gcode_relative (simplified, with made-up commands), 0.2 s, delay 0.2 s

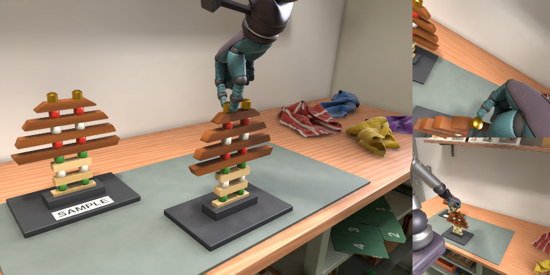R 468 107 245, 0 1 -100, 96 -26 -1, 10, tips 16 30 124, 15 65 125, 7 45 71, -10 41 63, -22 41 57. Base. Camera 29 537 394, 71 -62 -33, -64 -77 4

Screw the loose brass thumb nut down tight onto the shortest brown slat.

G91 G1 X0.0 Y0.0 Z0.0 A0.0 B0.0 C0.0 S2.5
M100 (thumb) -5.5 5.3 -0.4
M100 (index) 5.5 -4.8 -0.4
